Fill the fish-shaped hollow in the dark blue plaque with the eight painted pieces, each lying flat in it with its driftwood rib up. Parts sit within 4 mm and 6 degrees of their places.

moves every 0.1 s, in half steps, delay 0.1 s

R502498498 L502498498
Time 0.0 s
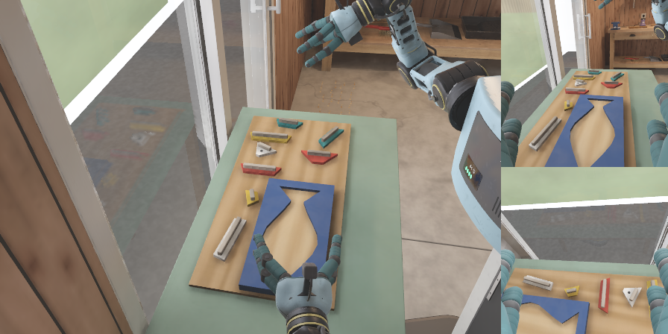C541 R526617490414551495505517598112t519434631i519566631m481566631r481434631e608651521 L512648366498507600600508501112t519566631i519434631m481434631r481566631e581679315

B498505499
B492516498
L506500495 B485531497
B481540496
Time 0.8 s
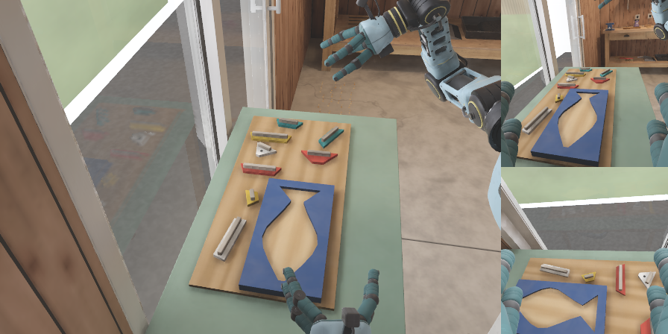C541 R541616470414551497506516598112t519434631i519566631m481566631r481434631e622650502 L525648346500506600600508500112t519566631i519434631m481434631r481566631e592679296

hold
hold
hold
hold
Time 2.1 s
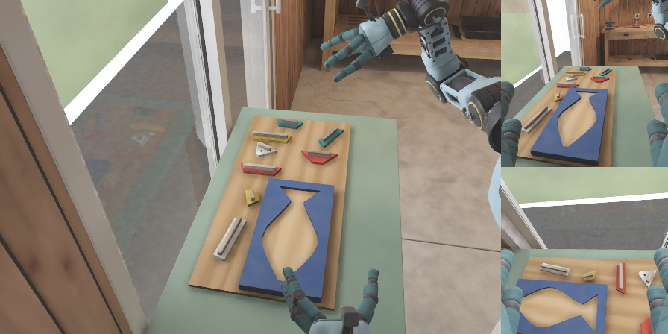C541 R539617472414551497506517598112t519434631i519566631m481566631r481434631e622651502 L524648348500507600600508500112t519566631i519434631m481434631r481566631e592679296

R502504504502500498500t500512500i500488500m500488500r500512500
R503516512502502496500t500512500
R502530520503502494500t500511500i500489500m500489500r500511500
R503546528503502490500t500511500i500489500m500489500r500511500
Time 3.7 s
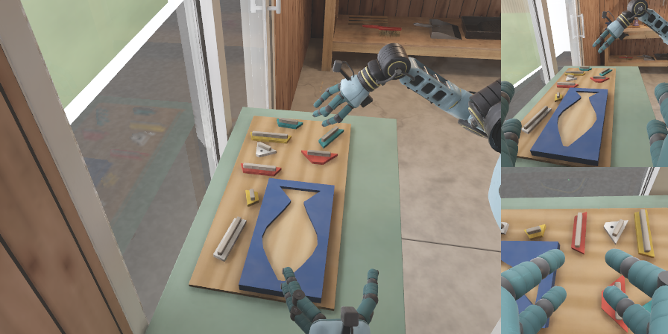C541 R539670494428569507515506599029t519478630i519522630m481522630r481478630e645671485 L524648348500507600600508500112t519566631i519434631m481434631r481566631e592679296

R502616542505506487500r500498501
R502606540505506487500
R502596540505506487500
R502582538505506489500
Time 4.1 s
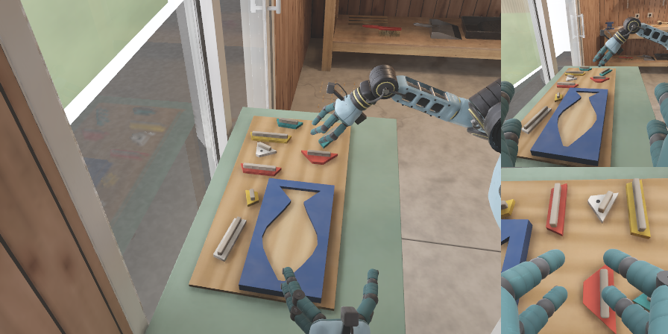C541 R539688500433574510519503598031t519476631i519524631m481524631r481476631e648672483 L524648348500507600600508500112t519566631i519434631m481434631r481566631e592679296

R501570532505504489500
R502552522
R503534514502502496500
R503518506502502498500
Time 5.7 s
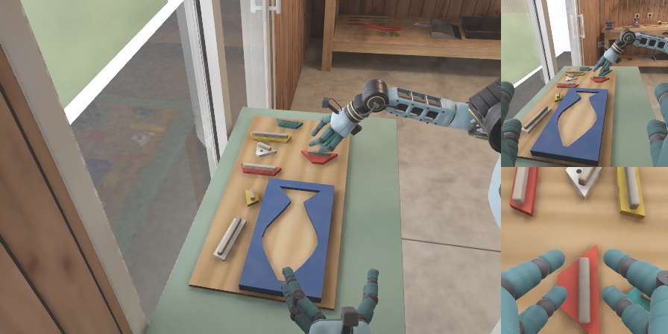C541 R539699505437577514521500598030t519477631i519523631m481523631r481477631e648672483 L524648348500507600600508500112t519566631i519434631m481434631r481566631e592679296

R490530501t500504500r500505500
R492530501t500504500i500495500m500495500r500505500
R498524500t500504500i500496500m500496500r500505500
R500514500t500504500i500496500m500496500r500505500
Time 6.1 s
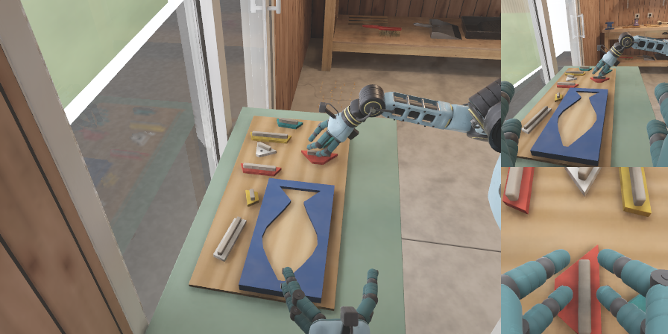C541 R537704506437577514521500598019t519482631i519517631m481517631r481483631e647673482 L523648348500507600600508500112t519566631i519434631m481434631r481566631e592679296

Rt500504500i500496500m500496500r500505500
R502502498t500504500i500496500m500496500r500505500
Rt500504500i500496500m500496500r500505500
Rt500504500i500496500m500496500r500506500
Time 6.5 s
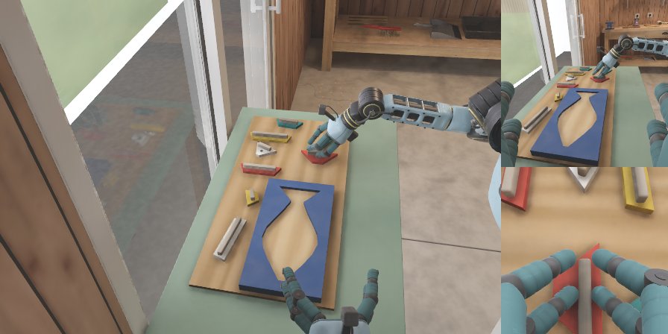C541 R537705506437577514521500598010t519487631i519513631m481514631r481487631e647673482 L524648348500507600600508500112t519566631i519434631m481434631r481566631e592679296

Rt500504500i500496500m500501500r500500499
Rt500504500i500496500m500500499r500500499
Rt500504500i500496500m500500499
Rt500504500i500495500
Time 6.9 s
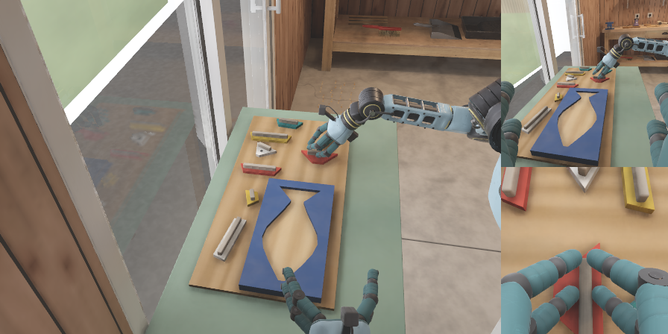C541 R537705506437577514521500598001t519492631i519509631m481514631r481487631e647673482 L524648348500507600600508500112t519566631i519434631m481434631r481566631e592679296

Rt500504500
Rt500502499i500496498m500495499r500505498
Rt500505497i500490495m500489496r500512495
Rt500501498i500497497m500495498r500505498
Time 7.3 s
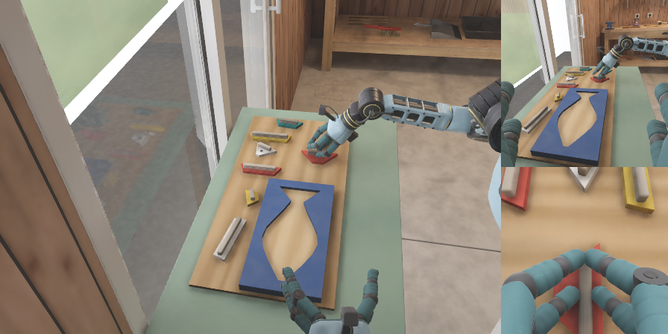C541 R537705506437577514521500598000t519494631i519506631m481513631r481488631e647673482 L524648348500507600600508500112t519566631i519434631m481434631r481566631e592679296

R502490500t500501499i500497498
R502474500i500498499
R502454498m500496499
R499432494
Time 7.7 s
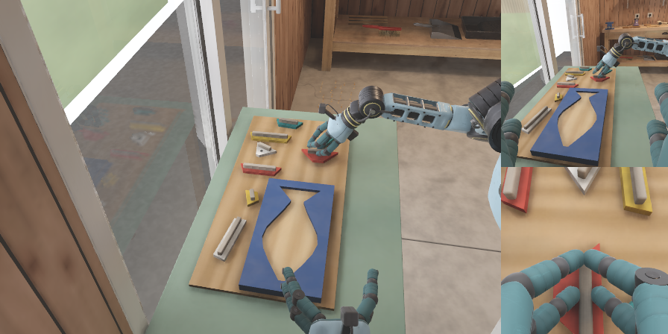C541 R537702506437577514521500598000t519493630i519506630m481513630r481488631e646672483 L524648348500507600600508500112t519566631i519434631m481434631r481566631e592679296

R492424477
R481430452
R468446417
R454468386
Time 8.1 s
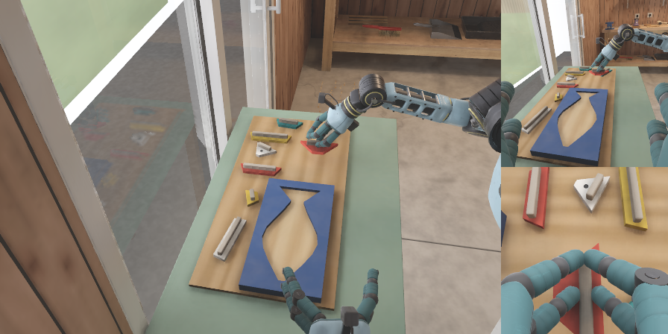C541 R535692500437577514521500598000t519493630i519506630m481513631r481488631e643670486 L524648348500507600600508500112t519566631i519434631m481434631r481566631e592679296

R444486363
R439500349e412500525
R441512351e403502520
R446520363e405506512
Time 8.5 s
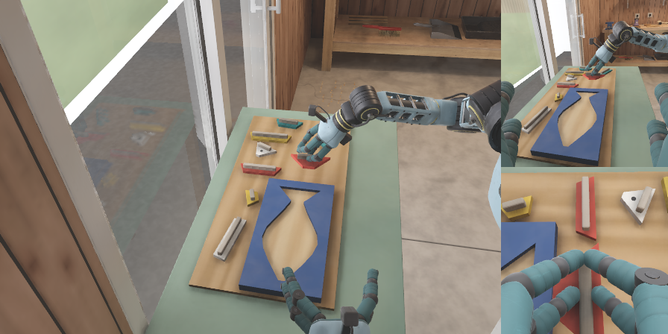C541 R525691478438577515522499598000t519493630i519506630m481513631r481488631e630670490 L524648348500507600600508500112t519566631i519434631m481434631r481566631e592679296

R459522392
R472520424
R485516455
hold
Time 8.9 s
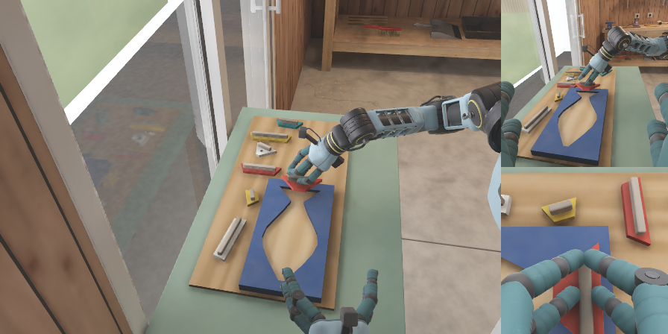C541 R520694463438577515522499598000t519493630i519506630m481513631r481488631e620671490 L523648348500507600600508500112t519566631i519434631m481434631r481566631e592679296

hold
hold
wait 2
R500506500498502500500
R500516502
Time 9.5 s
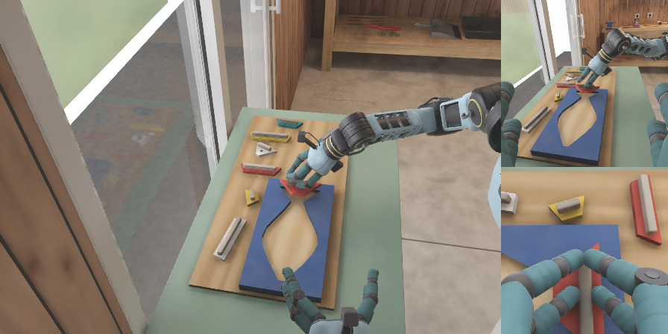C541 R519695462437577514522499598000t519493630i519506630m481513631r481488631e619672490 L524648348500507600600508500112t519566631i519434631m481434631r481566631e592679296

R500524502
R500526502500502500500
R502524500
R502520500
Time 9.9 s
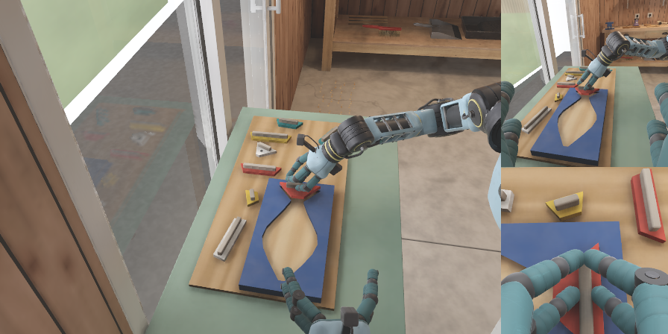C541 R519699463438577515523500597000t519493630i519506630m481513631r481488631e620673489 L524648348500507600600508500112t519566631i519434631m481434631r481566631e592679296

R504518498
R502514500
R502510500
hold
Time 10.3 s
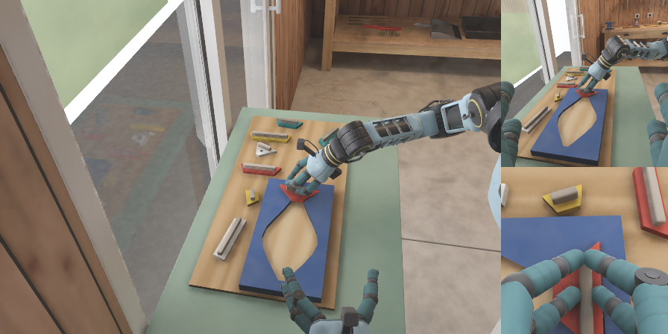C541 R519702463438577515523500597000t519493630i519506630m481514631r481489630e621673489 L524648348500507600600508500112t519566631i519434631m481434631r481566631e592679296

hold
hold
hold
R502496500t500499500i500500499m500497499r500502499
Rt500495500i500505500m500500499r500499500
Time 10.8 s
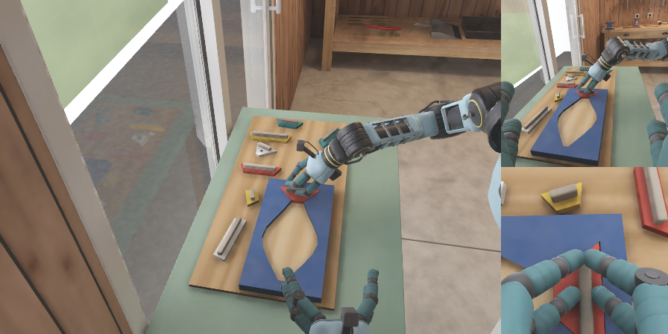C541 R519702463438577515523500597000t519493630i519506630m481513631r481489630e621673489 L524648348500507600600508500112t519566631i519434631m481434631r481566631e592679296

R502492500t500492501i500508501m500502500r500496501
R502482500i500508501
R502470498
R502458500
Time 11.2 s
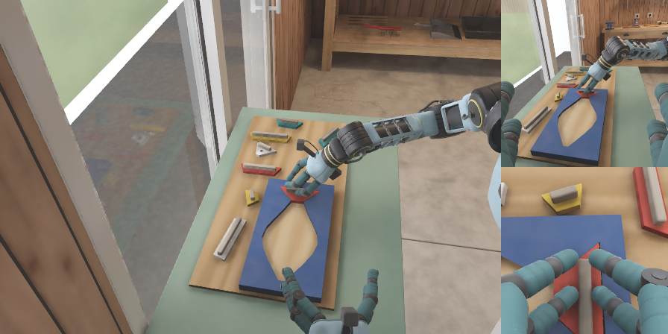C541 R519701463438577515523500597012t519486631i519513631m481515631r481486631e620673489 L524648348500507600600508500112t519566631i519434631m481434631r481566631e592679296

R502454500
R502464500
hold
R502490500
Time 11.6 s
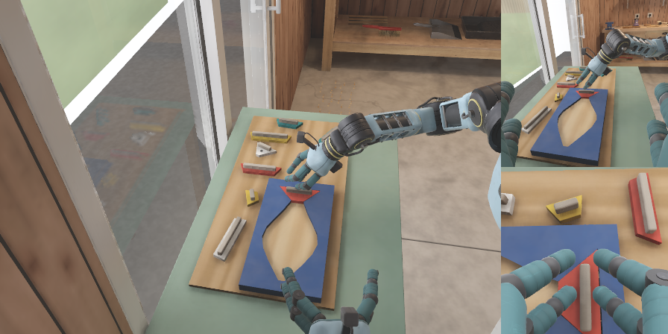C541 R519695463438577515523500597014t519485631i519515631m481515631r481485631e618671490 L524648348500507600600508500112t519566631i519434631m481434631r481566631e592679296

hold
hold
hold
R501498506500502502500t500491500i500509500m500509500r500491500
R496496517500504502500
